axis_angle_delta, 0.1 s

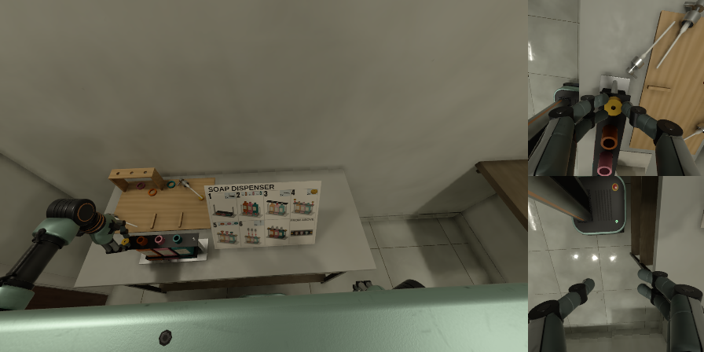R 129 -302 958, 0 0 -100, 100 0 0, 59, tips 0 -39 145, 12 38 146, -12 38 146. L 362 473 967, 0 0 -100, 100 9 0, 16, tips 0 16 145, 12 -18 147, -12 -18 146. Base. Camera 122 -2 1685, 56 -3 -83, -5 -100 0

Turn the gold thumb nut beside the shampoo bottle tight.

right position: 0.0 0.0 0.0; gripper: 6.0; thumb: 0.0 0.0 0.0; index: 0.0 0.1 0.0; middle: 0.0 0.1 0.0
left position: 0.0 0.0 0.0; rotation: -0.18 -0.87 0.45 0.1; gripper: 2.1; thumb: 0.0 0.3 0.0; index: 0.0 -0.3 0.0; middle: 0.0 -0.3 0.0
